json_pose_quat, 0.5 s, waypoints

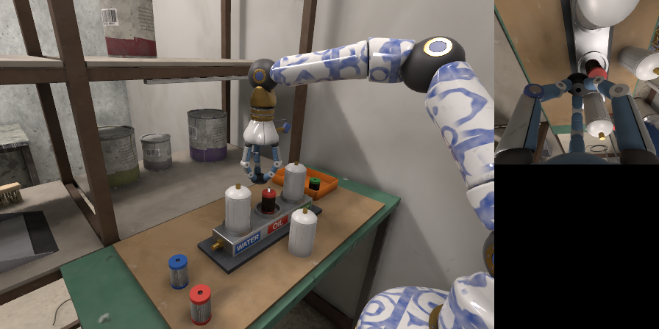R 571 -43 166, -1 1 -100, -79 62 1, 20, tips 0 -16 145, 18 11 146, -14 10 146. Base. Camera 151 445 460, 64 -67 -38, -72 -70 3
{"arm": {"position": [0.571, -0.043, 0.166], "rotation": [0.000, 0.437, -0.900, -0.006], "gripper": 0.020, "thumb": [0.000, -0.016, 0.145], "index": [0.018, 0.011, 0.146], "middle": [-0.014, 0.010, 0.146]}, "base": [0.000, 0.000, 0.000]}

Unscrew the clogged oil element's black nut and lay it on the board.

{"arm": {"position": [0.643, -0.045, 0.071], "rotation": [-0.001, 0.433, -0.901, -0.005], "gripper": 0.005, "thumb": [0.000, -0.002, 0.138], "index": [-0.005, -0.001, 0.133], "middle": [0.003, 0.000, 0.136]}}
